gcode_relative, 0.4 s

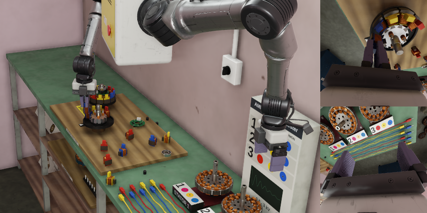R 301 -447 1135, 0 0 -100, 0 -100 0, 94. L -120 436 942, 0 0 -100, 96 -28 0, 7. Base. Camera -350 -1648 1893, 24 88 -42, 97 -24 4

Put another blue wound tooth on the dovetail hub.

T2 G91 G1 X-1.2 Y-0.8 Z-2.5 A0.0 B0.0 C0.0 S0.4
